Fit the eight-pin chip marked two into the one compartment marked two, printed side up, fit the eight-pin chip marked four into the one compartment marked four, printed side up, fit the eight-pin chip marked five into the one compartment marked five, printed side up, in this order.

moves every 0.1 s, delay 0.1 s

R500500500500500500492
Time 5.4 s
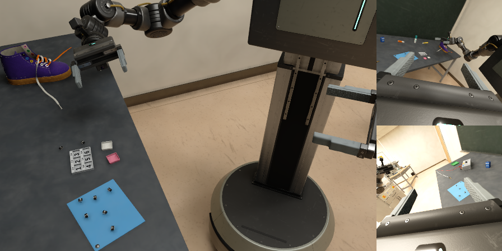C542 R443625432530507405406521472110e469638536 L558602371410507543541482589110e668630364

R500501499501501500500
R499504497503503499484
R499507494507505499500
R498511491510507499493
R498513488512510499500
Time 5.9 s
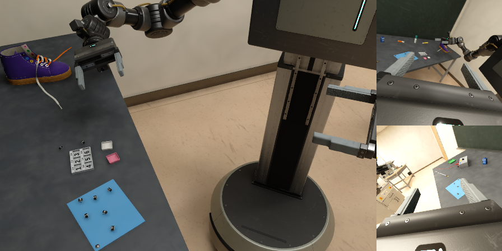C542 R443627430526513404405524478088e470638536 L558602371410507543541482589110e668630364

R497516486514512498492
R497518485516512498500
R497519485516512498492
R497518486516513498500
R497518486516513498492
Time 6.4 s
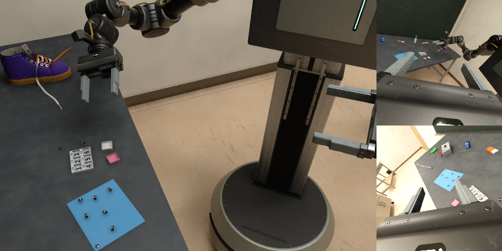C542 R441636423507537407404529504071e467637534 L558602371410507543541482589110e668630364

R497518486516512498500
R497519486516512498492
R497519486516512498500
R497520487516513498492
R497519487516513498500
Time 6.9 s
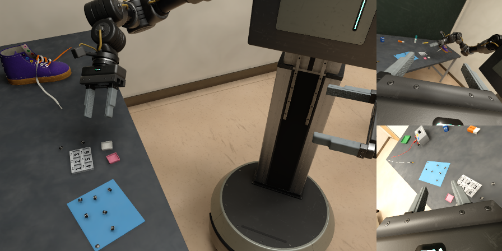C542 R440646416490562422409527533049e455629526 L557602371410507543541482589110e668630364

R498519487516512498493e465464463
R497519488516512497500e468467456
R496520490516512497500e478482449
R497519491515512498492e485489447
R499517490514510498500e486483451
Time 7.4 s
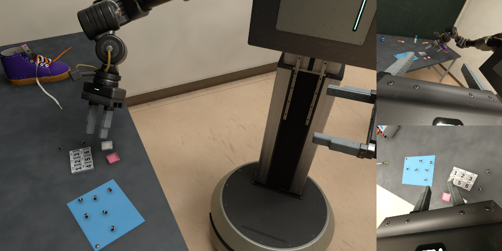C542 R438656409478581445420518558034e440615507 L557602371410507543541482589110e668630364

R499515491513509498492e485472457
R499515492512509498500e487466459
R499515493512509499500e490466459
R499515494511508499500e494472462
R498513495510507499500e498479465
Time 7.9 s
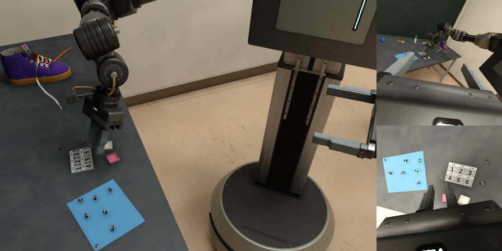C542 R437664405473591468432505573024e434602484 L558602371410507543541482589110e668630364

R499511496507504499500e500488477
R499510497e500494489
R500508498
hold
hold
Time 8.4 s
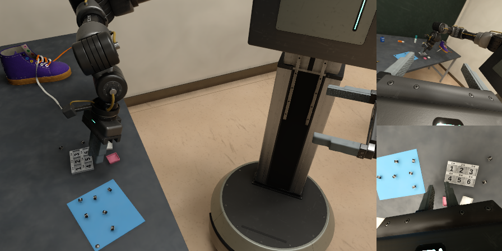C542 R436669403472593477436500577024e433596474 L557602371410507543541482589110e668630364

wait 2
R497499502500503500500
R494499504500506500500e499494499
R490500506500510500500e498490499
R487500508500512500500e498489500
R484500511500516500500e497489502
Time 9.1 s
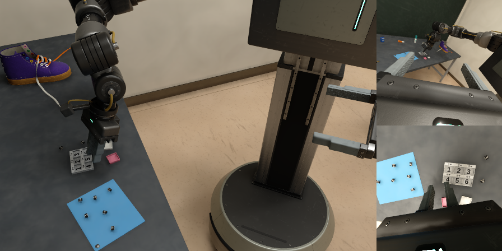C542 R434669404470593479442500581024e433594473 L558602371410507543541482589110e668630364

R481500513500518500500e498489500
R480500514500519500500e498489500
R480500513500519500500e499488497
R481501513500520501500e499489496
R481501513500520501500e499491497
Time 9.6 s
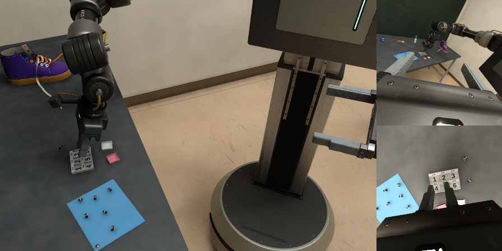C542 R425670410466593489469500595024e432589473 L557602371410507543541482589110e668630364

R481502514500520500500e500492496
R480502514500519500500e500491496
R481502513500519500500e500491495
R481503513500519500500e501494493
R482504513500519500500e501495493
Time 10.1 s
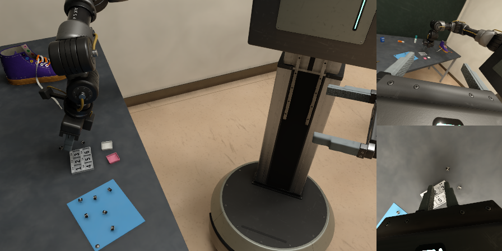C542 R415671417463593501504500600024e432584471 L557602371410507543541482589110e668630364

R482504513500519500500e501492492
R484505511500517500500e501493492
R486506509500515500500e502497490
R490507508500513500500e502499490
R493507506500510501500e502499491
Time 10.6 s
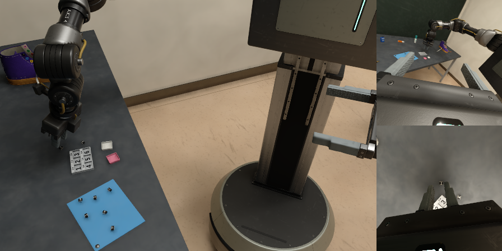C542 R406673423466593512535500594024e433582467 L558602371410507543541482589110e668630364

R496506503500507501500
R498504501500504500500
R500502501500502500500
R501501501500501500500
hold
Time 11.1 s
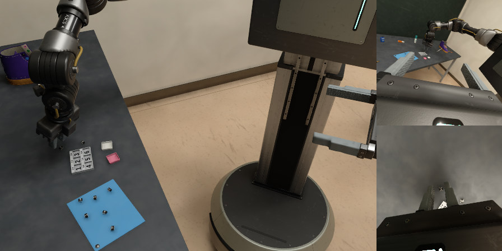C542 R404676424467593516545500589024e433582465 L558602371410507543541482589110e668630364

R500500500
hold
R500501500
R500505500501501500500
R500507500501501500495
R500507500
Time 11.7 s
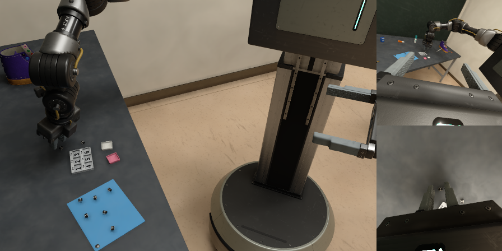C542 R404677424467593517547500588024e434582464 L558602371410507543541482589110e668630364

R501506500
R501504501
R500502500
hold
hold
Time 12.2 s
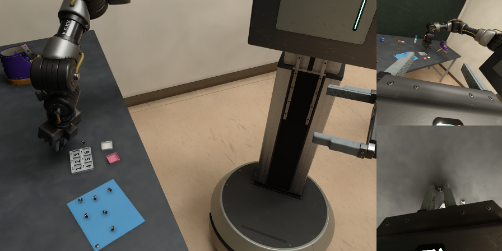C542 R404680424467593518547500588019e434584463 L558602371410507543541482589110e668630364

hold
R500500501500500500489
hold
hold
hold
hold
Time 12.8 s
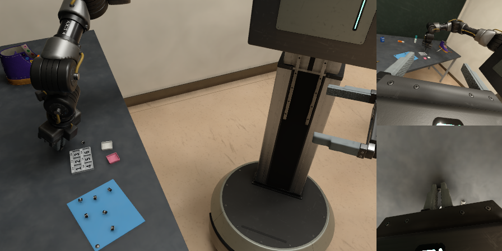C542 R404680425467593518547500588009e434584463 L558602371410507543541482589110e668630364

hold
R500500500500500500497
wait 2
R501494500
R501489499500498500500
R501486498499494500500
R502486498500489499500
R504486495500486499500
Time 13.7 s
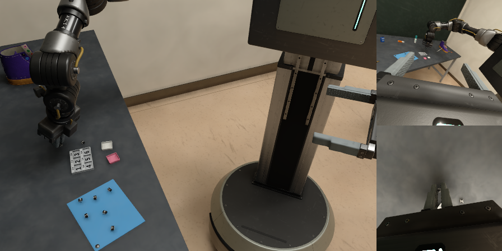C542 R404676424467593515542500591009e433582465 L558602371410507543541482589110e668630364

R508489492500483500500
R512493488500482500500
R514496487500482500500
R515500487500482500500
R514502487499482500500
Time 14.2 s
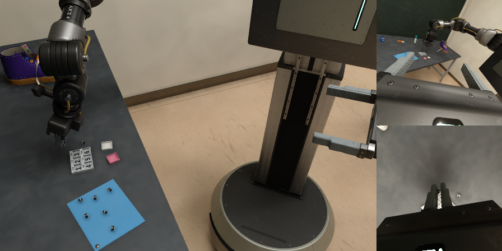C542 R410671419464593505513500599009e432579469 L558602371410507543541482589110e668630364

R514503487500482499500
R514504487500482499500
R513505488500483500500
R511506490499485500500e500498501
R508505493499489500500e500498501
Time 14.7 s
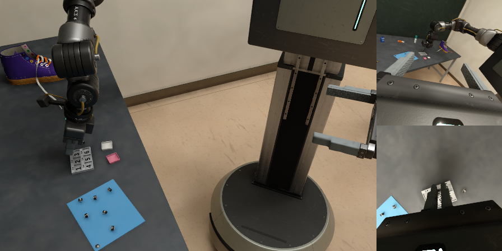C542 R416674413464593494481500598009e432580470 L558602371410507543541482589110e668630364

R506505495500491499500e499501502
R504505497500493499500
R502504499500495500500
hold
R500501500
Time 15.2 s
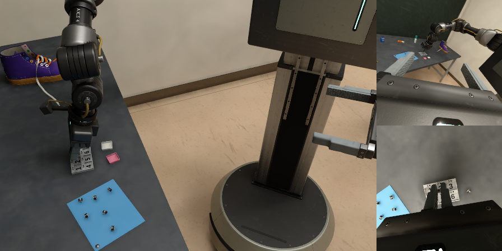C542 R419676411466593489469500595009e432580470 L557602371410507543541482589110e668630364

hold
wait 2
R500503500
R500506501
R500507501
R500506500
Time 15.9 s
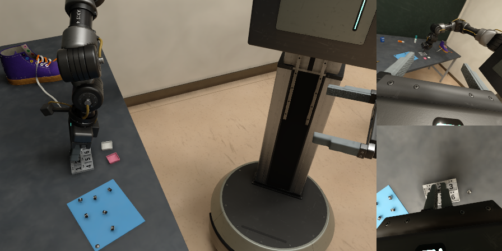C542 R419677411466593489469500595009e432581470 L558602371410507543541482589110e668630364

R500504500
R500502500
hold
hold
R500500500500500500506
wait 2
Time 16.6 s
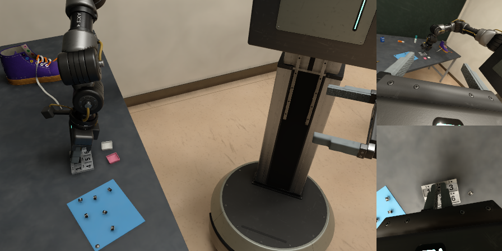C542 R419679411466593489469500595009e432582470 L558602371410507543541482589110e668630364

hold
hold
hold
R501494500500499500500
R501488501500497500500
R500484503500493500500
